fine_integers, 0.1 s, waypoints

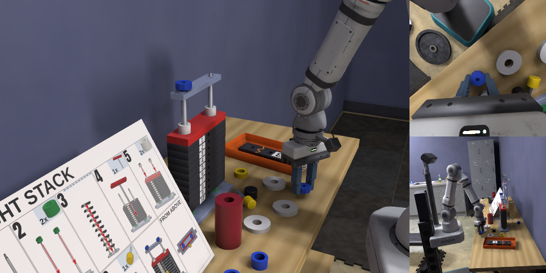R 312 -175 848, 0 0 -100, 74 67 0, 32. Camera 347 801 1378, 19 -90 -39, -98 -21 0
31232,-17493,84799,-12770,-28689,26,3178

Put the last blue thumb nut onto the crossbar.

32020,-17407,90765,-12841,-28665,-4,143
